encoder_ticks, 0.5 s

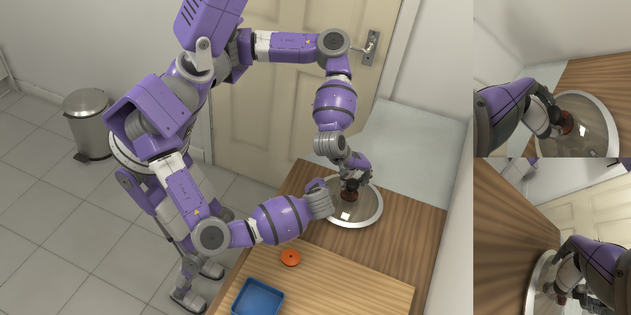R joints 72 24 -58 88 -89 65 71, 481 59 32, 40 46 -80, -75 66 0, 27, tips 12 18 124, 14 76 125, 6 43 73, -10 40 65. L joints 123 23 -117 100 63 -89 131, 536 117 86, 0 0 -100, -65 -76 0, 48, tips 15 -15 124, 24 -78 125, 7 -78 125, -10 -40 62. Torso joints 430. Base. Camera 637 -804 1098, -33 61 -72, 88 47 0
2867,2317,1388,3044,1032,2791,2861,27,12,18,124,14,76,125,6,43,73,-10,40,65,3451,2315,720,3190,2762,1038,3542,48,15,-15,124,24,-78,125,7,-78,125,-10,-40,62,430,0,0,2048

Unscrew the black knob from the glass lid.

2864,2308,1379,3022,1022,2788,2853,25,15,18,125,15,75,126,6,43,73,-10,40,64,3513,2509,628,3310,2598,1503,2976,48,15,-15,124,24,-78,125,7,-78,126,-10,-40,66,431,0,0,2048
